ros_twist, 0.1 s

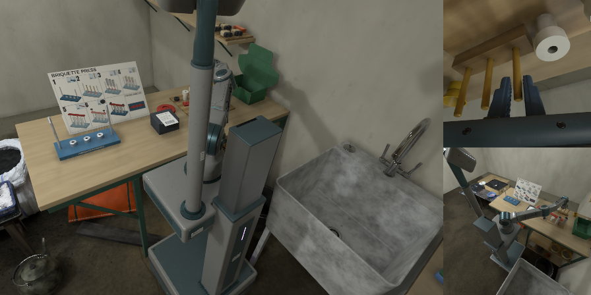R 735 -453 101, 43 -19 -88, 40 92 0, 15. Base. Camera -500 478 866, 54 -54 -65, -63 -77 11

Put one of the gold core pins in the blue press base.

twist: {linear: {x: 0.000, y: 0.000, z: 0.000}, angular: {x: 0.00, y: 0.00, z: 0.00}}
gripper: {position: 0.000}
cmd_vel: {linear: {x: 0.000, y: 0.000}, angular: {z: 0.00}}
